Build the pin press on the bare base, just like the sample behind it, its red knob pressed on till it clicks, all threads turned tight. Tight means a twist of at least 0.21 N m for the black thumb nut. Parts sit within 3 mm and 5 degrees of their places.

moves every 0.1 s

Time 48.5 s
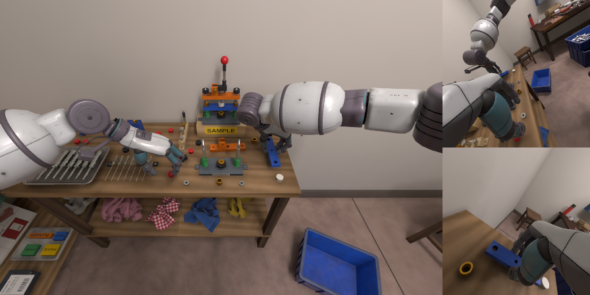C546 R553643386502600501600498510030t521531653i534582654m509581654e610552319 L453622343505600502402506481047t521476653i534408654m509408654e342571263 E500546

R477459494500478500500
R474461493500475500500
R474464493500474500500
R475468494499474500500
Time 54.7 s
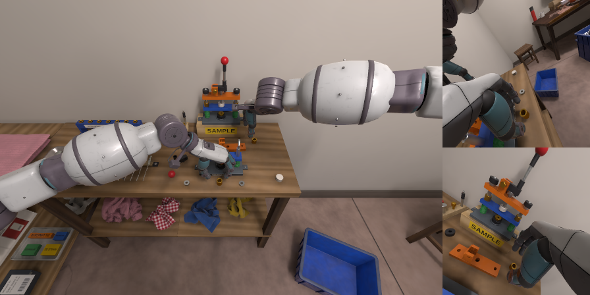C546 R530629399500600504498496600047t521524654i534592654m509592654e624538311 L495644354505600502402505482047t521476653i534408654m509408654e371591291 E500546

R532550524e504526497
R526542519e502522498
R518530514502500501500e501516498
R508516507
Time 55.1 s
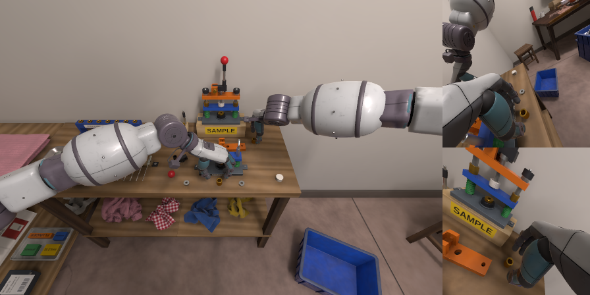C546 R540644406499600505498495600047t521524654i534592654m509592654e625546310 L495644354505600502402505482047t521476653i534408654m509408654e371591290 E500546

R503506503501500500500
hold
hold
hold
L503508497t500496500i500503500m500503500
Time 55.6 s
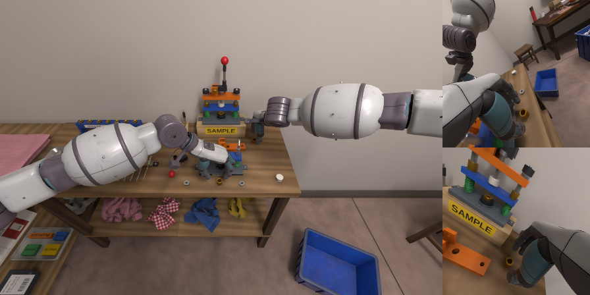C546 R540644407499600506498494600047t521524654i534592654m509592654e625547310 L495644354505600502402505482047t521476653i534408654m509408654e371591290 E500546

L505516494500501501500t500495500i500504500m500505500
L505520494t500495500i500504500m500505500
L502515498t500496500i500504500m500505500
L500509500t500497500i500504500m500505500
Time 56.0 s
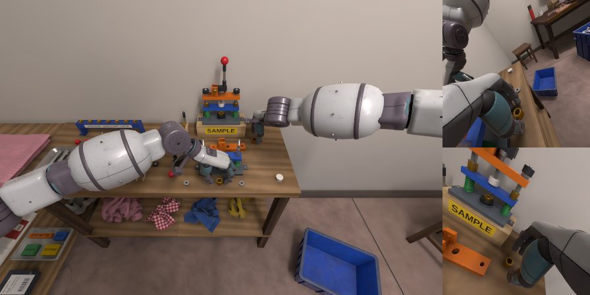C546 R540644407499600506498494600047t521524654i534592654m509592654e625547310 L496650352504600502402504483036t521470653i534413654m509414654e372594290 E500546

Lt500497500i500504500m500505500
L500500500t500497500i500504500m500505500
Lt500497500i500504500m500505500
Lt500496500i500504500m500505500
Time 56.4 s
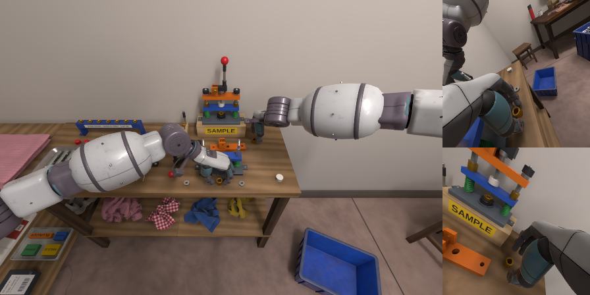C546 R540644407499600506498494600047t521524654i534592654m509592654e625547311 L496651352504600502402505483027t521467653i534419654m509421655e372595290 E500546

Lt500496500i500504500m500505500
Lt500496500i500504500m500505500
Lt500496500i500504500m500505500
Lt500496500i500504500m500505500
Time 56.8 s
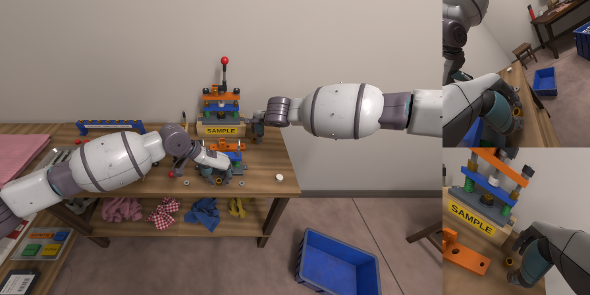C546 R540644407499600506499494600047t521524654i534592654m509592654e625547311 L496651352504600502402505483017t522462653i534423655m509427655e372595290 E500546

Lt500501500i500505500m501500500
Lt500496499i500501500m500502499
Lt501489497i499503498m500504497
Lt501487496i499503498m499506497
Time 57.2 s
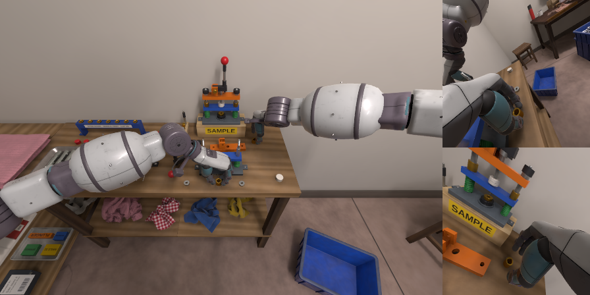C546 R540644407499600506498494600047t521524654i534592654m509592654e625547311 L496651352504600502402505483015t522461653i534425655m509428654e372594290 E500546

Lt501491497m500504498
Lt501491498i499505499m500505499
L500496500
L500488501t500490498m499505498
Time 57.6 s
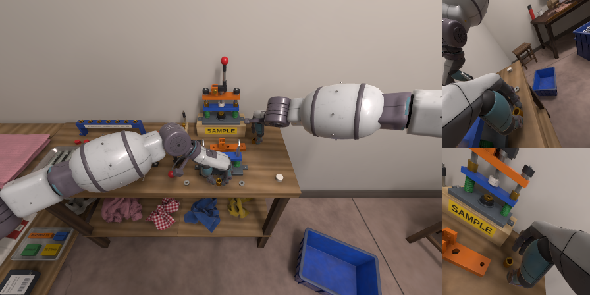C546 R540644407499600506498494600047t521524654i534592654m509592654e625547311 L496651352504600502402504483014t522461653i534425655m509428655e372594290 E500546

L498477504
L494466508500499500500
L490456513499497500500t500489497i499506498m500505498
L487447518499495500500e493474510
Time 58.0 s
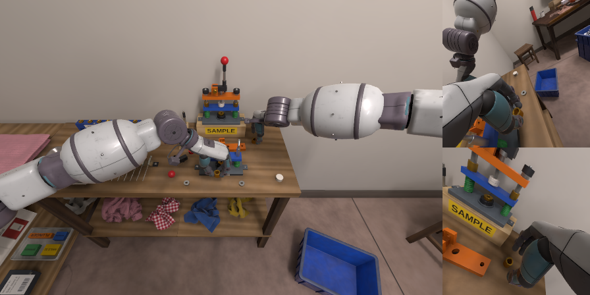C546 R540644407499600506498494600047t521524654i534592654m509592654e625547310 L494638355504600502402505481014t522460653i534425655m508429654e371589291 E500546

L486443519499494501500e493471511
L486441521499492501500t501488496e494471510
L486446521499492501500t501487496i499506498m500506497e497475509
L487455519499493500500e498478508
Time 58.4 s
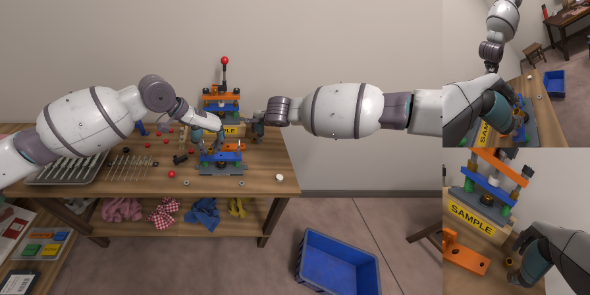C546 R540644407499600506499494600047t521524654i534592654m509592654e625547310 L489618362504600501404504472013t522460653i534425654m509428654e368578295 E500546

L488468517499495500500i499507498
L488482518499497500500
L489495516
L492505512500499500500
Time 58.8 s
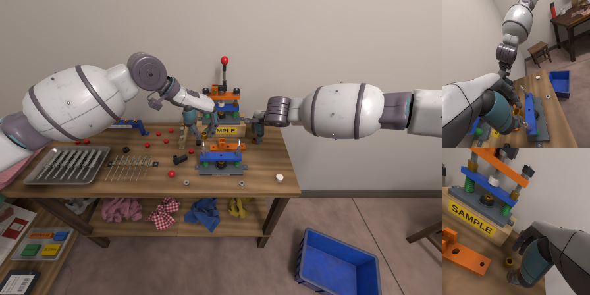C546 R540644407499600506499494600047t521524654i534592654m509592654e625547310 L484606370504600500406503466013t522460653i534425654m509429654e368574297 E500546

L496508506
hold
hold
hold
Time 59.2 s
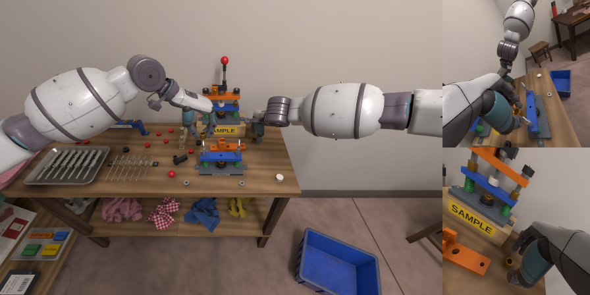C546 R540644407499600506499494600047t521524654i534592654m509592654e625547310 L483608372504600500406503465013t522460653i534425654m509429654e368574297 E500546

L500504500
L499508500
L499511500
L499512501
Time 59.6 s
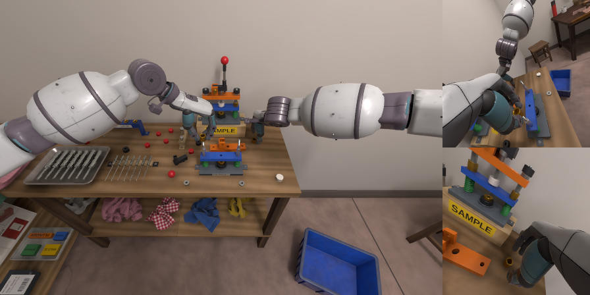C546 R540644407499600506498494600047t521524654i534592654m509592654e625547310 L482611372504600500406503465013t522460653i534425654m509429654e368576296 E500546

L500519500
L500525500
L500525500501500500500
L499521500
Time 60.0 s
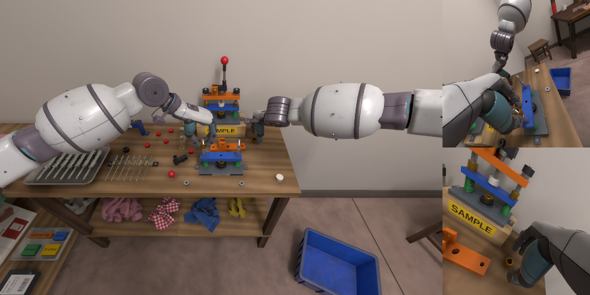C546 R540644407499600506498494600047t521524654i534592654m509592654e625547310 L482621372504600501406504466013t522460653i534425654m509429654e368580295 E500546

L499523499e499506496
L500526500
L500525500
R500500500 L500520500
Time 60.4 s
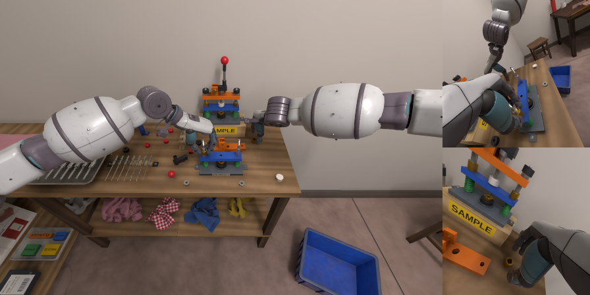C546 R540644407499600506499494600047t521524654i534592654m509592654e625547310 L482630372503600501406504466013t522460653i534425654m509429654e368583293 E500546

L500511500
L500504500
hold
hold
R495508502t500504500i500499500m500498500 L500501500t500490497i499505498m500504498
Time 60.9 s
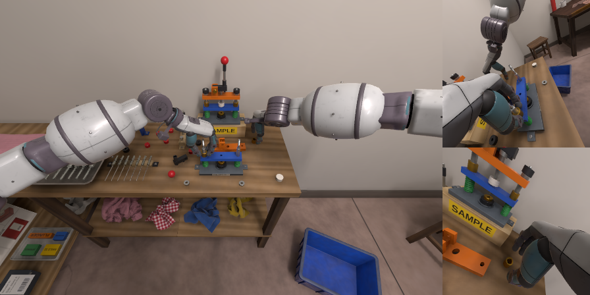C546 R540644407499600506499494600047t521524654i534592654m509592654e625547310 L482632372503600501406504466013t522460653i534425654m509429654e369584293 E500546

R492515503t500507500i500496500m500495500 L500502500t500497499i500502499m500501499
R493519503m500495500 Lt500501500i500499500m500499500
R498515502t500505500i500496500m500495500
R499509500t500505500i500496500m500495500 Li500499500m500499500
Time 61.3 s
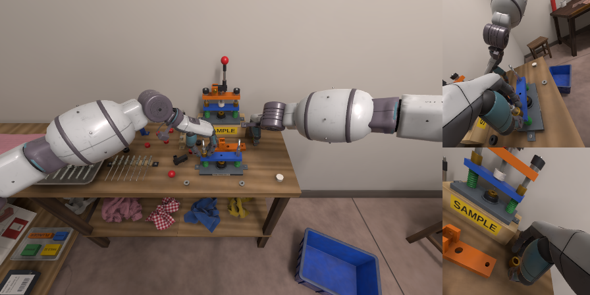C546 R538650407499600505498495600036t521531654i534587654m509586654e622550312 L482632372503600501406504466016t522462653i534424654m509427654e369584292 E500546

Rt500505500i500496500m500495500 L500500500t500501500i500499500m500499500
Rt500505500i500496500m500495500 Lt500503500i500497500m500497500
Rt500504500i500496500m500495500 L500498500t500507500i500493500m500490500
Rt500505500i500496500m500495500 L500492501t500510500i500491500m500487500
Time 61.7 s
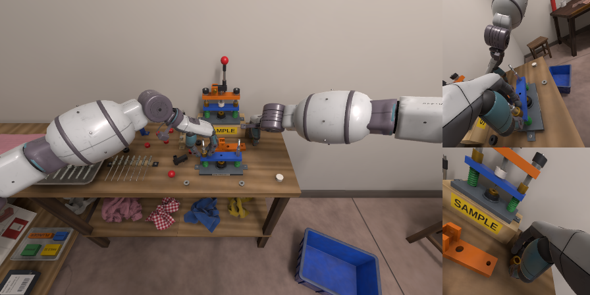C546 R538651407499600506498494600024t522537654i534582654m509580655e622551312 L482632372503600501406504466024t522465653i534420654m509423654e369584292 E500546

Rt500505500i500496500m500495500 L499486503i500492500m500489500
Rt500505500i500496500m500495500 L495485513500501500500t500504500
Rt500500499i500496500m500499500 L490489524500502500500t500501500
Ri500495500m500500499 L480497537500504499500
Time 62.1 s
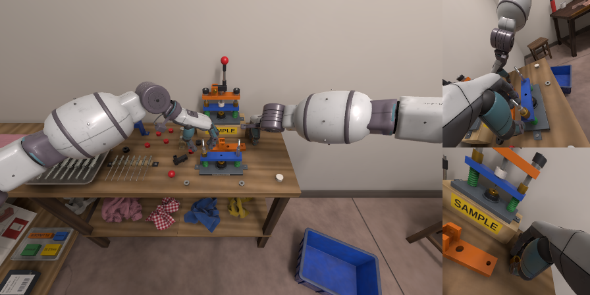C546 R538651407499600506498494600017t522539654i534577654m509576655e622551312 L480627377504600501406504467040t521473653i534412654m509412654e370582295 E500546

Ri500495500 L470506543500505499500e509496510
Ri500495500 L462512545501506499500
Rt500499500i500495500 L458515543502507500500
Rt500503500i500499500m500499500 L457517540502507500500
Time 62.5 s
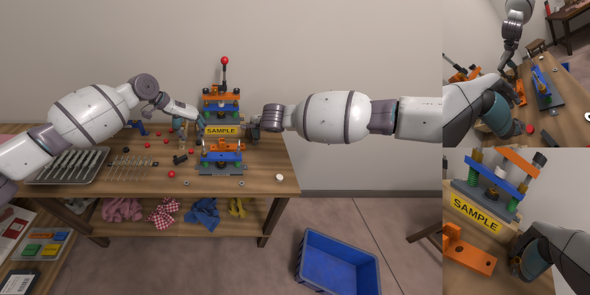C546 R538651407499600506498494600016t522538653i534572655m509577654e622551312 L466631394505600501403505475041t521473653i534412654m509412654e373582298 E500546

Rt500507499i499499499m500497499 L460517537501506500500
L467514531501504500500
Ri499498499 L476511523
Rt501507498i499497499m499496499 L487505512501501501500
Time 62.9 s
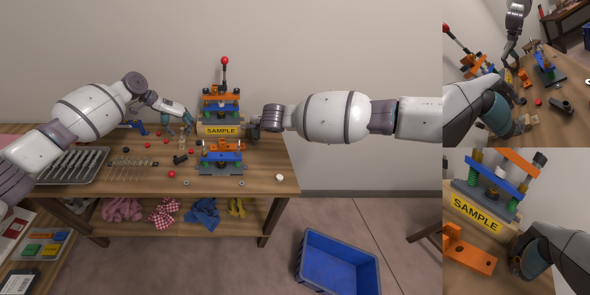C546 R538651407500600506498494600014t521540653i533572655m509576654e622551312 L452637406506600501402506481041t521473653i534412654m509412654e379583302 E500546

Rt501508498i499496499 L495501504
hold
Rt501509498i500495499m500495498
Rm500494498
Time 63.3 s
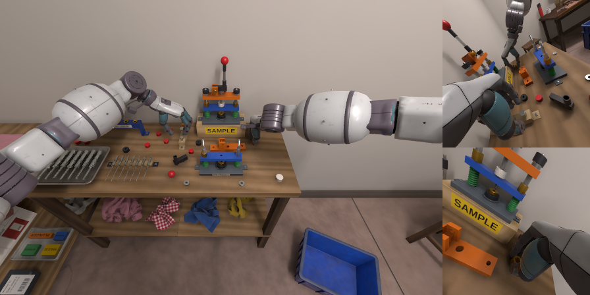C546 R538651407499600506498494600013t522540653i533572655m509576654e622551312 L451638407505600502402505482041t521473653i534412654m509412654e379583302 E500546

R500496500
R500488500
R500474500
R500460499
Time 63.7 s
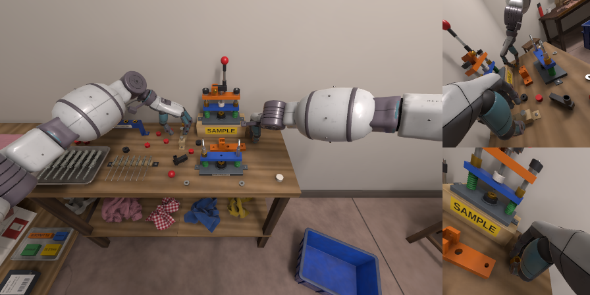C546 R538647407500600506499494600012t522540653i534571655m509575654e623549312 L451638407505600502402505482041t521473653i534412654m509412654e379583302 E500546

R498448496t500510497i499496498e509470495
R497441491500499500500e511466493
R493440484500494500500e513466490 Le499497501
R490445477499489499500t500511497i499495499m500494498 L500500500
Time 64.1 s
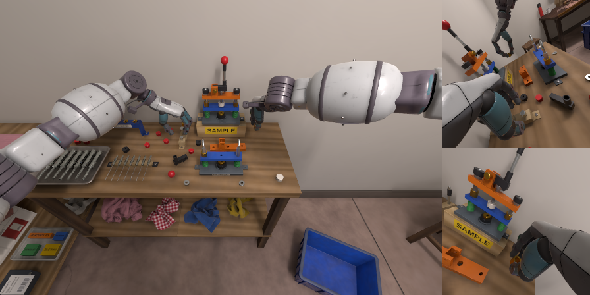C546 R536624404499600506496493600012t522541653i534571654m509576654e627536309 L451638407505600502402505482041t521473653i534412654m509412654e379583302 E500546

R485453468500484499500t501513496m500493497
R478464459500480499500i499494498
R472475452499479499500
R468484449499478499500e508487491
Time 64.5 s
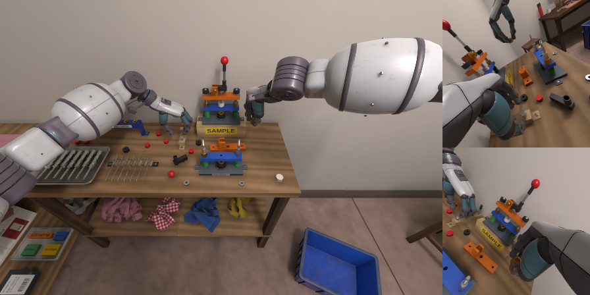C546 R528608389499600507471493596012t522541653i534570654m509575654e633529303 L451637407505600502402505482041t521473653i534412654m509412654e379582303 E500546

R467492451499481500500e504491495
R470497457499485500500e502495498
R478500469499490500500e498497501
R487507482499494500500
